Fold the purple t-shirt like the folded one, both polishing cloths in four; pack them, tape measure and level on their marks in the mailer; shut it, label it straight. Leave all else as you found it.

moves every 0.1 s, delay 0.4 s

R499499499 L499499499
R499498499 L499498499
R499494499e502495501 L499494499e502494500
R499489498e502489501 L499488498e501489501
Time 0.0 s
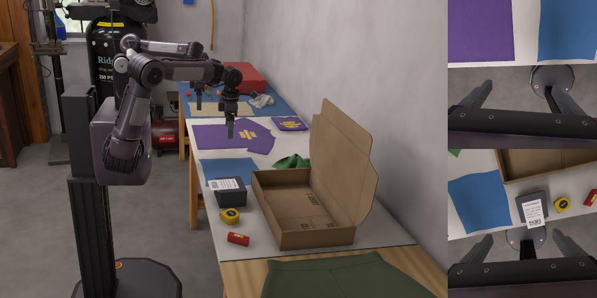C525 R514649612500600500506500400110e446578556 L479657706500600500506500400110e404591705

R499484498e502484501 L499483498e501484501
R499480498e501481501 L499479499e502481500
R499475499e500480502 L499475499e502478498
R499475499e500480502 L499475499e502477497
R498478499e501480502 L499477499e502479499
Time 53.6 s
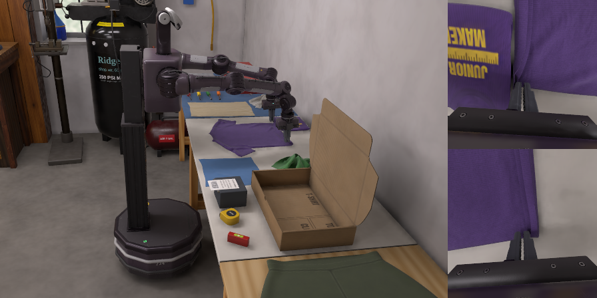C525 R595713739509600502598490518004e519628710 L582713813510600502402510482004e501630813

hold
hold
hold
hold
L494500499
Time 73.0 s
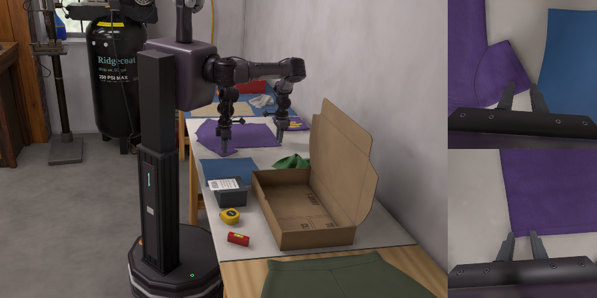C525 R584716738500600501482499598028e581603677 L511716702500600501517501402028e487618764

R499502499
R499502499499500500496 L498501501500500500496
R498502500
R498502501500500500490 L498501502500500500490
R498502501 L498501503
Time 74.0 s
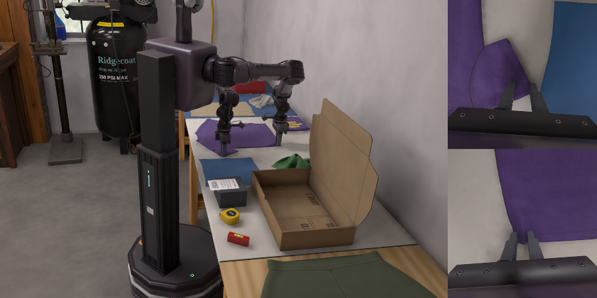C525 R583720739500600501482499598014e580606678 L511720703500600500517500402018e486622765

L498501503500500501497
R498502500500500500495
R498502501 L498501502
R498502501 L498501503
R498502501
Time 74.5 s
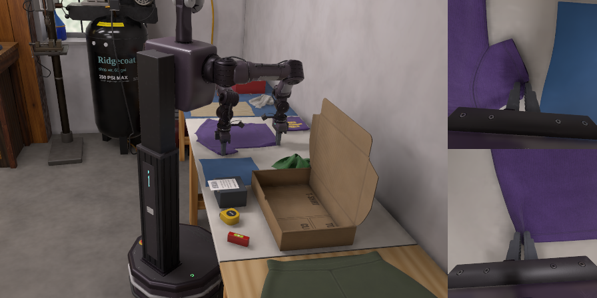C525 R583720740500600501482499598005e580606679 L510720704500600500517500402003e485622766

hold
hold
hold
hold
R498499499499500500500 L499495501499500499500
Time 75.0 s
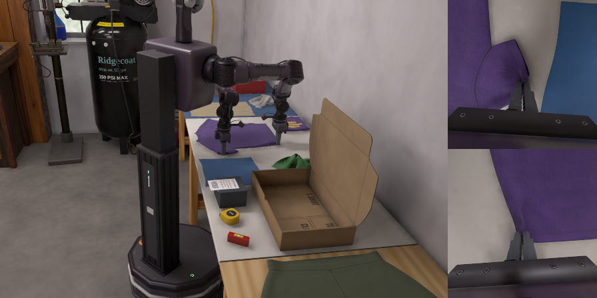C525 R583720740500600501482499598004e580606680 L510720705499600500517500402003e485622767

R498497500 L499489502498500499500
R498495501498500500500 L498486502498500499500
R498494501 L497485503497500499495
R498494501499500500500 L497484505497500499500
R498494501499500499500 L497483508497500499500
R499493503498500499500 L496482511496500500500
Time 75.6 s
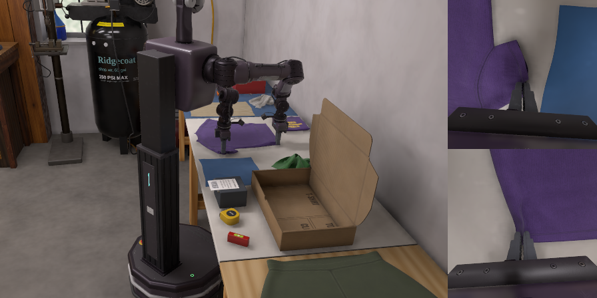C525 R583719741500600499482501598004e580605681 L510716706500600498517498402003e483620770

R498493504 L496482513495500500500
R498493505498500499500 L495483517496500499500
R497494506498500499500 L494483520496500499500
R496494507498500500500 L493484523495500499500e473489523
R497494508498500500500 L493485526495500499500e469488524
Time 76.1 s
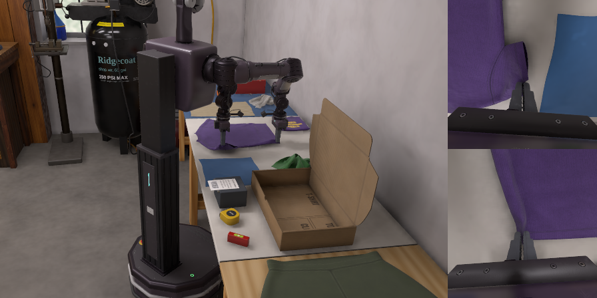C525 R583716742500600497483503598004e579604683 L509707711501600490517490402002e477616779

R497495509498500499500 L493487528495500499500e466489523
R496495509498500499500 L492490530495500499500
R496496509498500499500 L491492531495500499500
R497497510498500499500 L491494533495500498500
R497498509498500500500 L491497534495500498500
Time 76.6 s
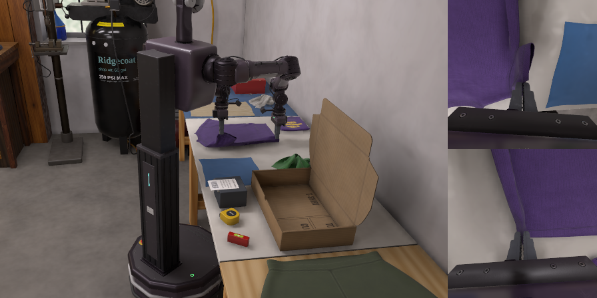C525 R582713747501600493482507598004e576603689 L507698724503598481517481403002e462610793

R496498509498500500500 L491500534495500499500
R496499509498500499500 L492504532495500499500
R497500509498500499500 L492506531495500499500
R498501508498500499500 L492509529495500499500
R497502507498500499500 L493510526495500499500
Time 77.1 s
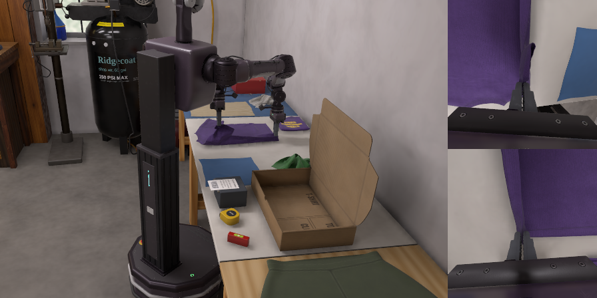C525 R581712752501599489483511598004e572604697 L503696743505596472517471406002e441608802

R497503506498500499500 L494512523496500499500e490501501
R498503505498500500500 L495514520496500499500
R499503504498500500500 L496514517496500499500
R499503504 L496515515496499499500
R498503502499500499500 L497516511496499499500
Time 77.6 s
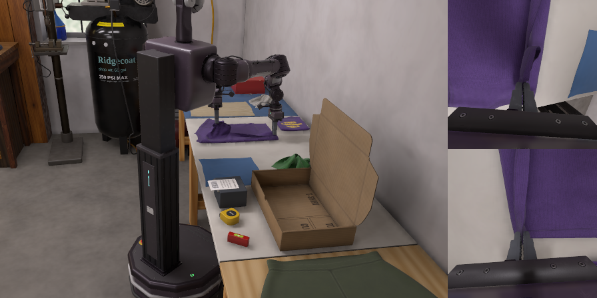C525 R580713757503599485483516597004e567607704 L500701759506592462516462409002e430609804

R498503501499500499500 L498515508497500499500
R499504500498500500500 L498514505497500499500
R500504499 L499513503497500499500
R499503499499500499500 L499512501498500499500
R499502499499500499500 L499511500498500500500
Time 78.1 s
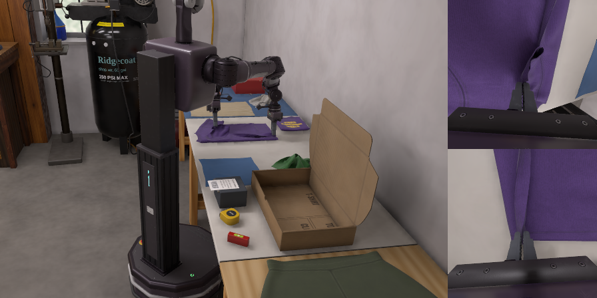C525 R579715760503598482483518597004e562610709 L499710767508589455516454412002e427613804

R500501498 L500506499
hold
hold
hold
hold
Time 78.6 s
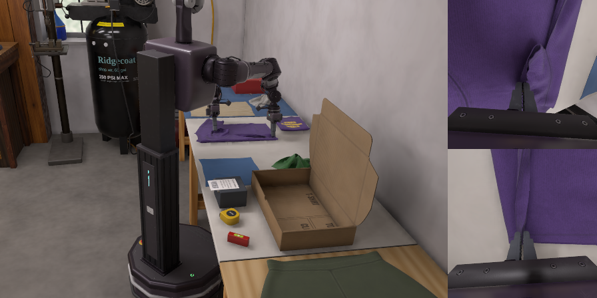C525 R579717761504598480483521596004e559612712 L499716768508587451516450415002e428617803

hold
R500500496 L500499499
L501499498
hold
hold
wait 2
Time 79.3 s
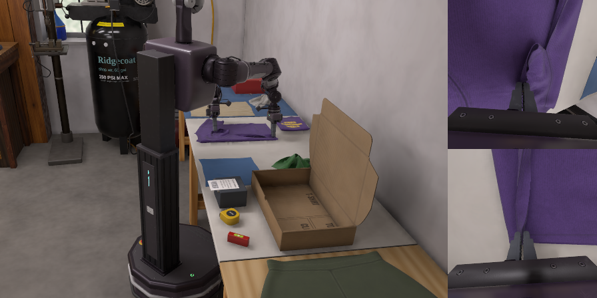C525 R579717760504598480483521596004e559612711 L499716768508587451516451415002e429617803

hold
R499500498500500500510 L499499500500500500510
R499499498500500500519 L499499500500500500521
L499499501
R500498500500500500530 L500498501500500500527
R499498500 L500498502
R498497501501500500500 L499497503
R498494502503500501500 L498495505505500501500
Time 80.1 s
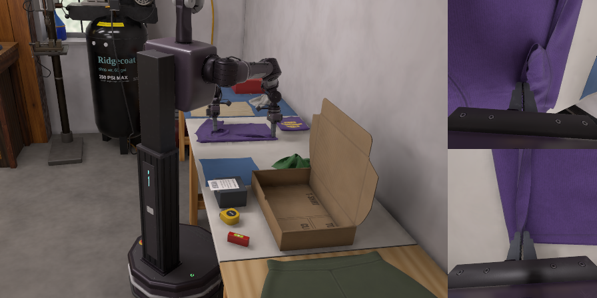C525 R579717760504598480483521596004e559612711 L499716768508587451516450415014e428617803

R499491504505500501500 L497491508509500502500
R498486507507500501500 L497486510511500502500
R497483508507500502500 L497482513511500502500e502482502
R497481509507500502500 L496480514511500503500
R497483509507500502500 L496482513511500503500
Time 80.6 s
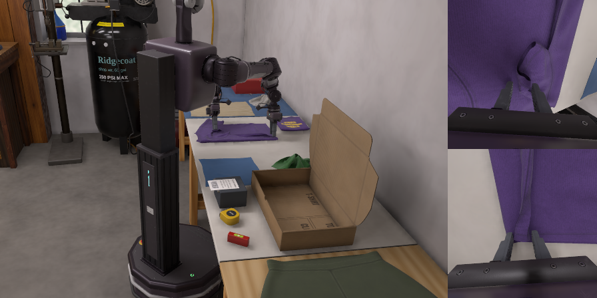C525 R579715762503598482483518597034e561610710 L498714771508589455516455412034e428614804

R498486507507500502500 L497486510511500503500
R498490504506500501500 L498490507511500502500
R499495501 L499494503
R499498500 L499498501502500501500
hold
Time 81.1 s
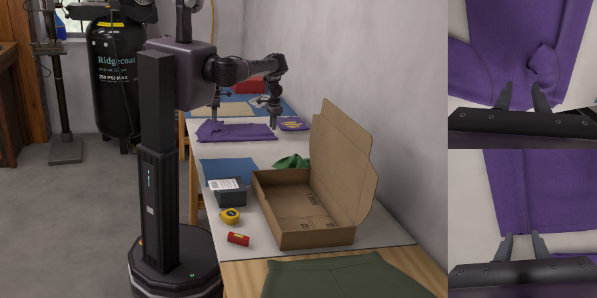C525 R578707768501600496482504598034e568604703 L497705779504597475517475405034e428605804

hold
hold
hold
L499499497
hold
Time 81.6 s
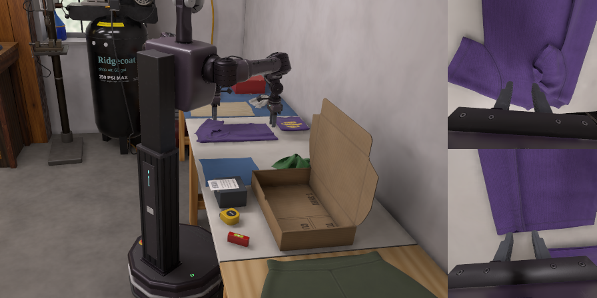C525 R578705769500600500482500598034e569603702 L497703781503599483518483403034e429604804

hold
hold
B503503503
B511511512
B522521522
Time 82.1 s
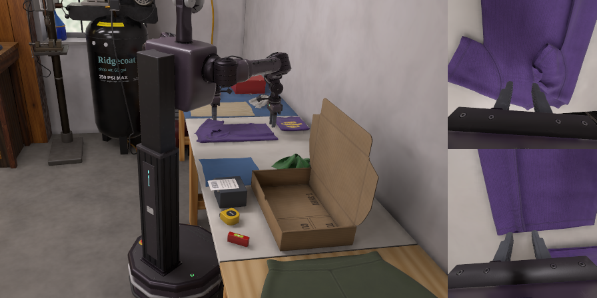C525 R578705769500600500482500598034e569603702 L497703780503599483518483403034e428604804

R498501504500500500500 L498502504 B528528528
R497501505 B528528528
B521520521
B509509510
hold
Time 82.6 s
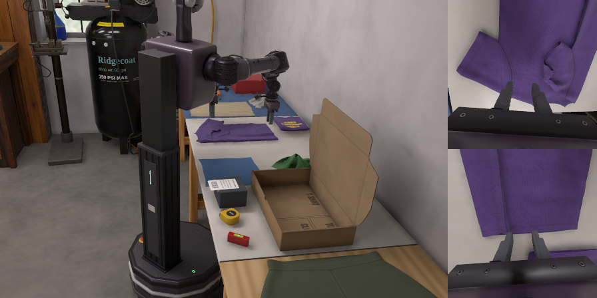C525 R572705786500600500477500597034e566603720 L490703793504599484523483404034e421604814

hold
hold
hold
hold
hold
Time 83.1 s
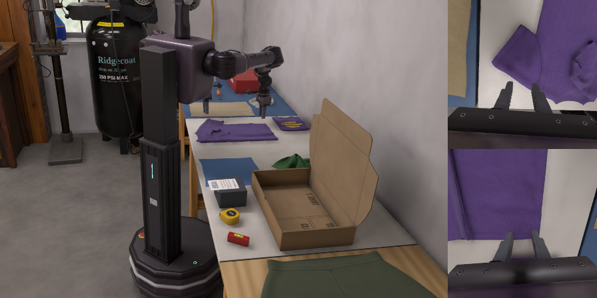C525 R567705799500600500473500596034e565603731 L485703802505599483527483405034e414604820

hold
hold
hold
R500500500500501500500 L500501501502501500500
R501502502500502500500 L501503504503502501497
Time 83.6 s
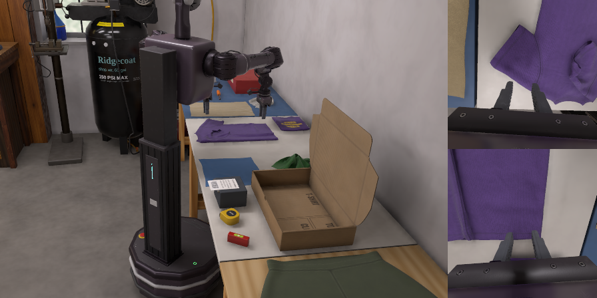C525 R566705800500600500473500596034e564603731 L485704803505598483527483405034e415604820

R502504503500502500500 L501505506503502501500
R503505504500502500497 L502506508504502501500
R504506505500502500500 L503507509504502501500
R504506506500502500500 L504508510504502501500
R504507507500502500500 L504509511504502501500
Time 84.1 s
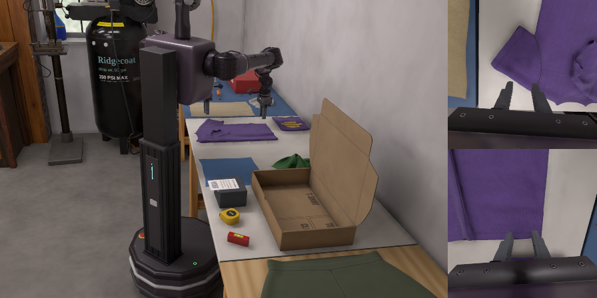C525 R567706800500600500475500597034e563604732 L485705804503599487525486404034e416604820

R505507507501502500496 L503509511504502501500
R504507505500502500500 L502508510504502501500
R503505504500502499500 L502506508504503501497
R502503503501502499500 L502504506504502501500
R501502501501502500500 L501503504503502501500
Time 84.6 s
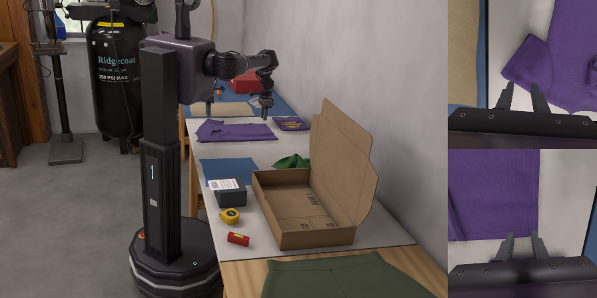C525 R570710804500600500479500598029e558609737 L488710810501600494521494403031e421606820

L500501501502501500500
R500499498500501500500
hold
hold
hold
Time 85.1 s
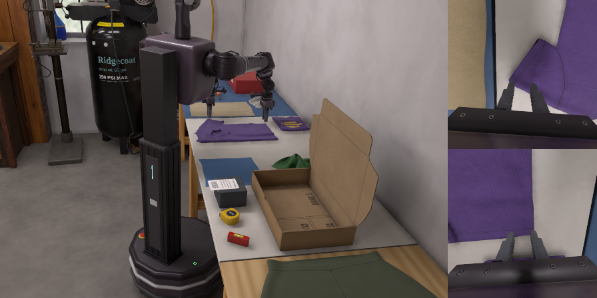C525 R572712806500600501482499598029e555611739 L489712814500600500518500402028e424607819

hold
R499502498 L500503500
R499506499 L500506501
R499509499 L500509501
R499511499 L501512502
R499512499 L501512502
R499510498 L501510501
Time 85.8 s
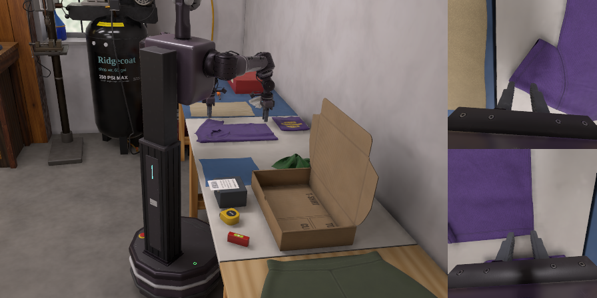C525 R571713806500600500483500598029e554613740 L489713814500600500518500402028e425608819

R500507497 L500507500
R499504497500500500497 L500504499
R499502497500500500509
R499502497500500500504 L500502499500501500495
R499502496 L500502498
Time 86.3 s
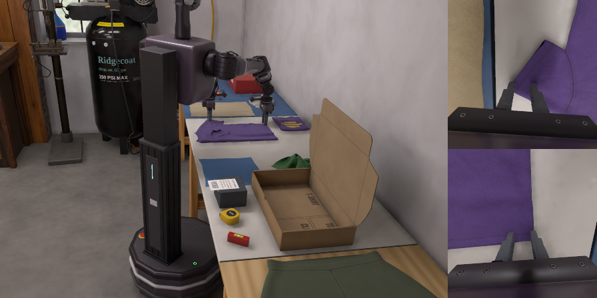C525 R572720807500600500483500598029e550617742 L489720815500600500518500402028e426611819

R499502495500500500492 L500502497500500500490e505498500
R500502495 L500502497e505498500
R500502495500500501490 L500502496500500501496e505502499
R500502495 L500502496
R499502495500500500497 L500502496500500500495
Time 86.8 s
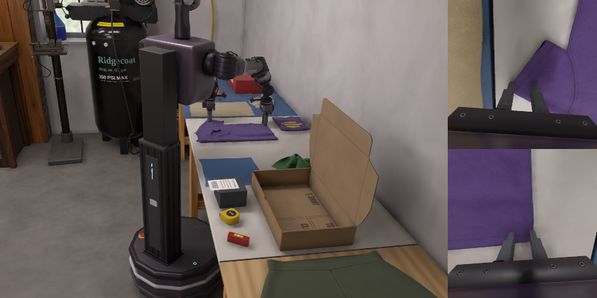C525 R572720807500600500483500598028e550618742 L489720815501600500517500402019e427610819

R500502494
R500502494500500500497 L499502496500500500497
R500502494 L499502495
R500502494 L500502496499500501495
R500502494 L500502496
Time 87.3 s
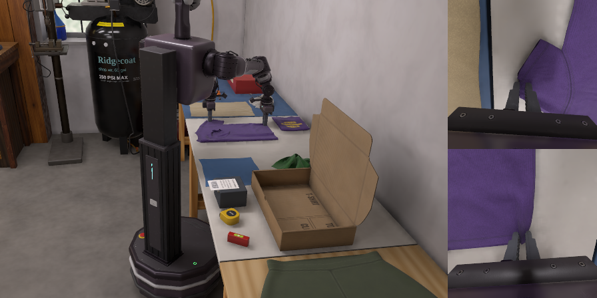C525 R572720806500600500483500598010e551617741 L490720814500600501518501402009e428610819

R500502494 L500502496
L499502496500500500500
L499502497
hold
hold
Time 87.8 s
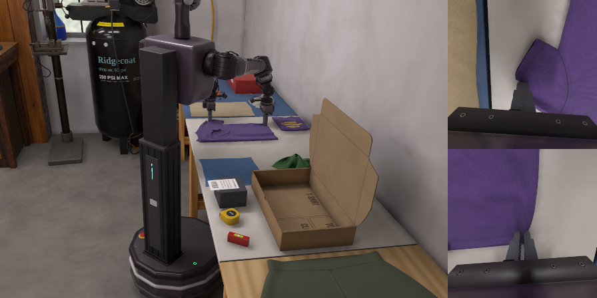C525 R572720805500600501482500598006e553616739 L490720813500600500518500402000e428610819

R499500496500500500500 L499496497
R500497495501500501500 L499490497501500501500
R500495495502500501500 L500486497502500500500
R500494496503500501500 L501484495502500500500
R499494496503500501500 L501483492502500501500
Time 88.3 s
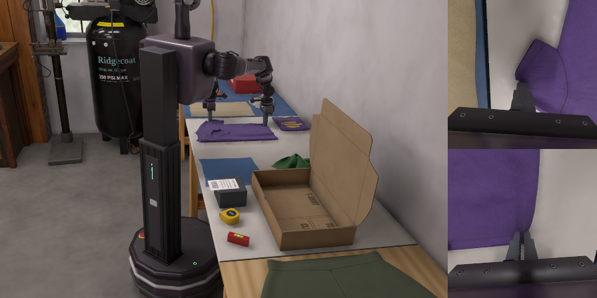C525 R572720805500600501482499598006e554616739 L490719812500600500518500402000e428610819

R500494496503500500500 L501483492502500501500
R500496497 L501490495
R500498498501500500500 L500497498
hold
hold
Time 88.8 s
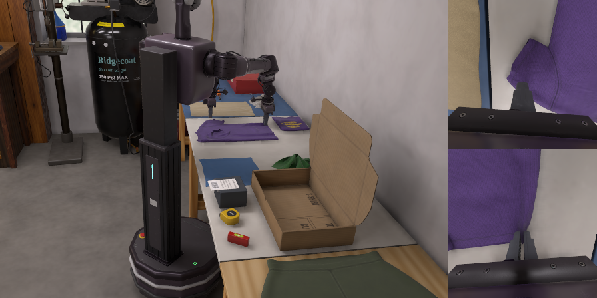C525 R572717803499600505482494598006e561613734 L490711810499600504518504402000e427606819

hold
L499499498
R498499498
hold
hold
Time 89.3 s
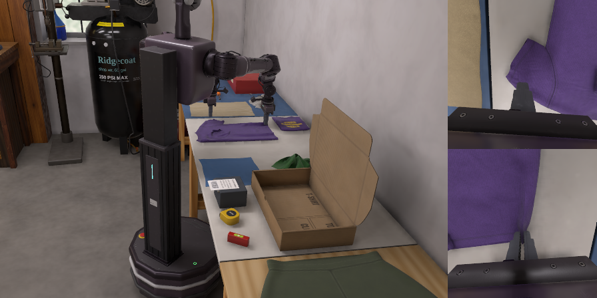C525 R572717803499600506482494598006e562613733 L490710810499600504518504402000e427606819

hold
L501502500500500500513
L503505501499500499525
L504508502498500499500
L504510503498500500538
L504508502498500500500
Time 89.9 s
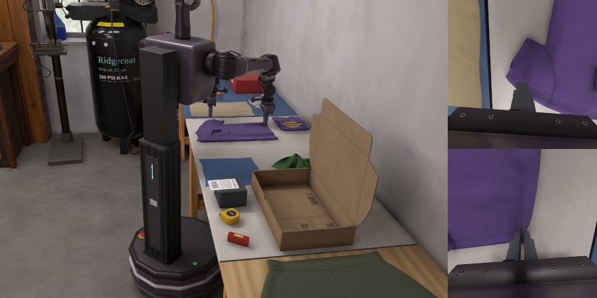C525 R572717803499600506482494598006e562612733 L491711810499600504518504402000e428606819

L503506501
hold
hold
L499499500500500499500
hold
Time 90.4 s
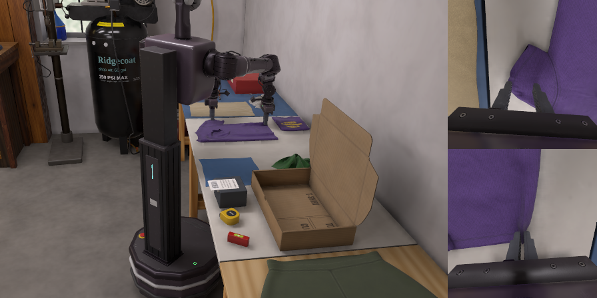C525 R572717803499600506482494598006e562613733 L493715811499600500518501402038e429609818

hold
L500501499
L500502498
L500504498
L500506499e507501499
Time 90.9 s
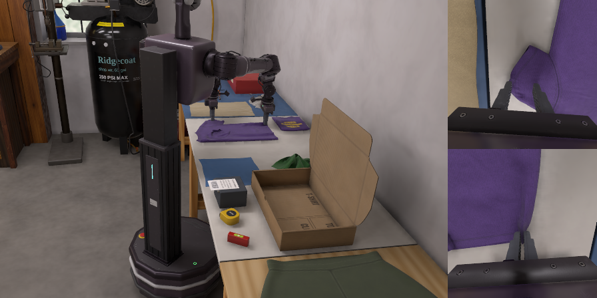C525 R572717803499600506482494598006e562612733 L493716811500600500518500402038e429609818

L499507499
L499505500
L499505499
L500504499
hold
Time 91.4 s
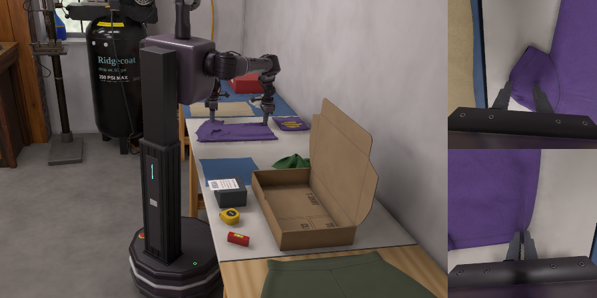C525 R572717803499600506482494598006e562613733 L493719811500600500518500402038e430610818

L499502498500500500493
L500502498
L500502496499500500490
L500502495
L499502495500500500490
L499502495
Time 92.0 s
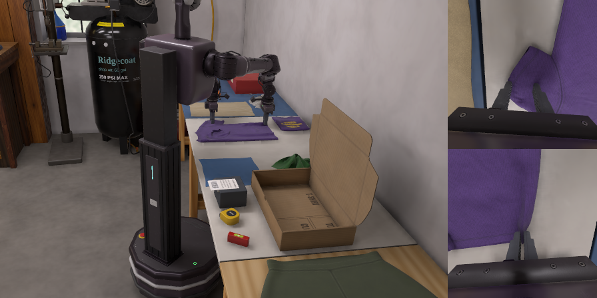C525 R572717803499600506482494598006e562613733 L493720811500600501518501402038e431611818

L499502495500500501494
L499502495
L499502495499500500495
L499502495
L499502495500500500495
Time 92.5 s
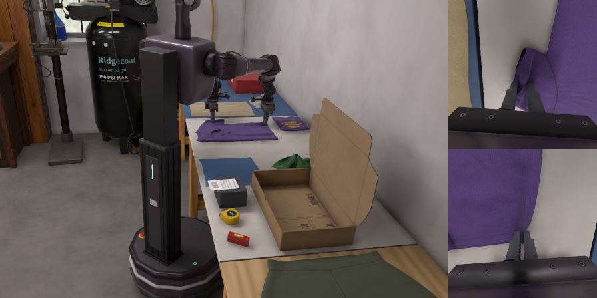C525 R572717803499600506482494598006e562613733 L494720810500600501518501402013e432611818

L500502495
L500502495
hold
hold
hold
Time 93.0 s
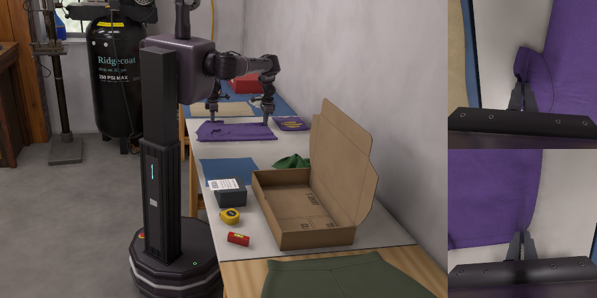C525 R572717803499600506482494598006e562613733 L494720808500600501517501402004e432611818

hold
L499496497
L499491497501500500500
L499488497
L500486496502500501500
L501485494502500501500
